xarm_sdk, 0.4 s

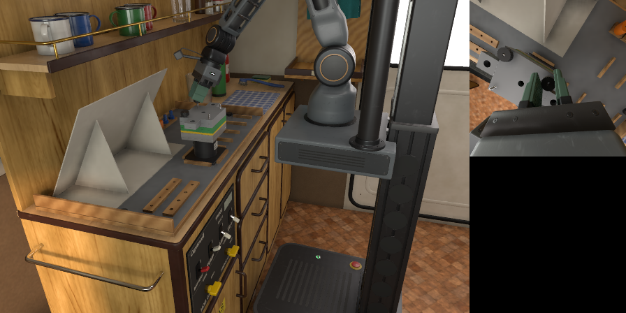R 467 90 996, 34 32 -88, 68 -73 0, 24. Base. Camera -80 1121 1341, 34 -83 -44, -93 -37 -2
arm.set_servo_cartesian([467.5, 89.9, 995.9, -179.9, -28.0, 43.1])
arm.set_gripper_position(216)
base.move(0.0, 0.0, 0.0)

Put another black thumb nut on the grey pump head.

arm.set_servo_cartesian([467.6, 89.8, 991.5, -179.9, -28.0, 43.1])
arm.set_gripper_position(162)
